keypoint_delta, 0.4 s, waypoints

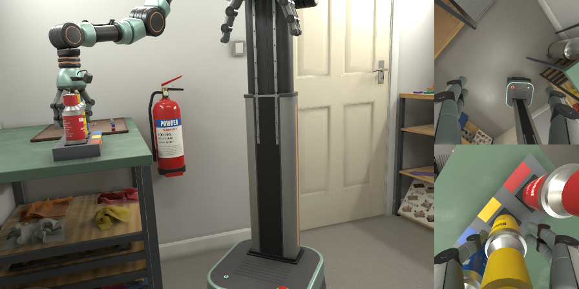R -418 106 1024, -1 100 -2, -47 -2 -88, 64, tips 0 -41 146, 12 40 147, -12 40 146. L 88 -77 736, 0 100 0, -88 0 47, 126, tips 0 75 145, 12 -74 147, -12 -74 147. Base. Camera 1058, -1 20 98, 100 6 0

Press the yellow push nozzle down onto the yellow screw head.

R499480500501500498505502506t500500500i500500500m500500500 L495502497502500499502499499 B500500501
